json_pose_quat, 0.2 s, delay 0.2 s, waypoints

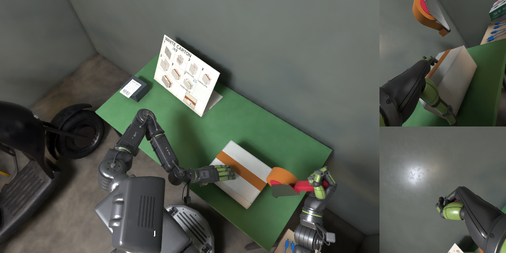R 524 -261 514, 32 84 43, 94 -35 -2, 0, tips 36 66 102, 21 42 64, 5 40 64, -10 37 61, -22 34 59. L 356 -18 130, 32 -22 -92, -74 55 -38, 96, tips 16 36 107, 21 -130 107, 4 -131 108, -12 -131 104, -30 -123 86. Base. Camera 100 -214 1311, 27 37 -89, 72 -69 -7
{"right": {"position": [0.524, -0.261, 0.514], "rotation": [0.485, -0.442, -0.299, -0.692], "gripper": 0.000, "thumb": [0.036, 0.066, 0.102], "index": [0.021, 0.042, 0.064], "middle": [0.005, 0.040, 0.064], "ring": [-0.010, 0.037, 0.061], "little": [-0.022, 0.034, 0.059]}, "left": {"position": [0.356, -0.018, 0.130], "rotation": [0.094, -0.443, 0.875, -0.172], "gripper": 0.096, "thumb": [0.016, 0.036, 0.107], "index": [0.021, -0.130, 0.107], "middle": [0.004, -0.131, 0.108], "ring": [-0.012, -0.131, 0.104], "little": [-0.030, -0.123, 0.086]}, "base": [0.000, 0.000, 0.000]}

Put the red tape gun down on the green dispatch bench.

{"right": {"position": [0.519, -0.257, 0.518], "rotation": [0.487, -0.440, -0.295, -0.695], "thumb": [0.033, 0.071, 0.098], "index": [0.022, 0.046, 0.057], "middle": [0.005, 0.042, 0.060], "ring": [-0.011, 0.042, 0.049], "little": [-0.023, 0.040, 0.044]}, "left": {"position": [0.370, -0.018, 0.150], "rotation": [0.035, -0.490, 0.856, -0.162], "thumb": [0.015, 0.032, 0.111], "index": [0.021, -0.123, 0.112], "middle": [0.004, -0.125, 0.113], "ring": [-0.012, -0.125, 0.109], "little": [-0.028, -0.118, 0.091]}, "base": [0.000, -0.001, 0.000]}
